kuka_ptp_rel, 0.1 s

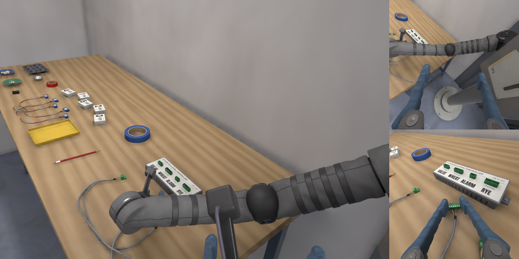R joints 51 1 -37 52 27 -141 -30, 674 -293 22, 12 -82 -56, -99 -15 0, 30. L joints 56 43 -23 126 -94 103 -36, 358 77 350, -15 -83 -53, -97 2 24, 124. Camera 398 337 680, 20 -84 -51, -96 -27 6

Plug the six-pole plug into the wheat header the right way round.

R: PTP_REL {A1 0.35, A2 -0.66, A3 -2.91, A4 -3.05, A5 -1.91, A6 0.68, A7 1.15}
R: GRIP(26.3)
